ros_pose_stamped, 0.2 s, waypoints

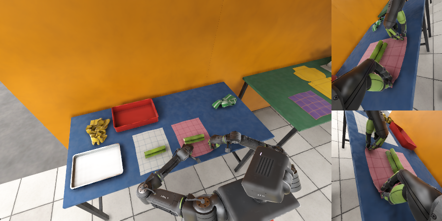R 431 -102 815, 1 3 -100, 71 70 3, 0, tips 15 37 125, 24 51 126, 6 52 125, -10 40 66, -22 39 60. L 430 94 817, 3 -3 -100, -69 72 -4, 0, tips 15 -38 126, 24 -51 126, 7 -50 127, -10 -40 66, -21 -39 60. Base. Camera -35 405 1909, 64 -19 -74, -31 -95 -2
right_pose: {position: {x: 0.4311, y: -0.1021, z: 0.8155}, orientation: {x: 0.387, y: 0.922, z: 0.016, w: 0.000}}
right_gripper: {position: 0.0000}
right_thumb: {thumb_x: 0.0145, thumb_y: 0.0372, thumb_z: 0.1248}
right_index: {index_x: 0.0240, index_y: 0.0505, index_z: 0.1257}
right_middle: {middle_x: 0.0059, middle_y: 0.0524, middle_z: 0.1252}
right_ring: {ring_x: -0.0096, ring_y: 0.0400, ring_z: 0.0662}
right_little: {little_x: -0.0216, little_y: 0.0389, little_z: 0.0600}
left_pose: {position: {x: 0.4300, y: 0.0939, z: 0.8165}, orientation: {x: -0.374, y: 0.927, z: -0.017, w: 0.008}}
left_gripper: {position: 0.0000}
left_thumb: {thumb_x: 0.0148, thumb_y: -0.0378, thumb_z: 0.1261}
left_index: {index_x: 0.0238, index_y: -0.0513, index_z: 0.1258}
left_middle: {middle_x: 0.0066, middle_y: -0.0499, middle_z: 0.1269}
left_ring: {ring_x: -0.0098, ring_y: -0.0402, ring_z: 0.0663}
left_little: {little_x: -0.0213, little_y: -0.0390, little_z: 0.0599}
base: {forward: 0.0000, left: 0.0000, turn_left: 0.000}

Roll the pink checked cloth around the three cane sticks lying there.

right_pose: {position: {x: 0.4313, y: -0.1011, z: 0.8128}, orientation: {x: 0.387, y: 0.922, z: 0.016, w: 0.000}}
right_gripper: {position: 0.0002}
right_thumb: {thumb_x: 0.0145, thumb_y: 0.0432, thumb_z: 0.1248}
right_index: {index_x: 0.0239, index_y: 0.0469, index_z: 0.1247}
right_middle: {middle_x: 0.0059, middle_y: 0.0474, middle_z: 0.1252}
right_ring: {ring_x: -0.0096, ring_y: 0.0400, ring_z: 0.0663}
right_little: {little_x: -0.0215, little_y: 0.0389, little_z: 0.0601}
left_pose: {position: {x: 0.4313, y: 0.0930, z: 0.8138}, orientation: {x: -0.375, y: 0.927, z: -0.017, w: 0.007}}
left_thumb: {thumb_x: 0.0148, thumb_y: -0.0459, thumb_z: 0.1243}
left_index: {index_x: 0.0237, index_y: -0.0476, index_z: 0.1246}
left_middle: {middle_x: 0.0063, middle_y: -0.0467, middle_z: 0.1257}
left_ring: {ring_x: -0.0098, ring_y: -0.0402, ring_z: 0.0664}
left_little: {little_x: -0.0210, little_y: -0.0391, little_z: 0.0600}
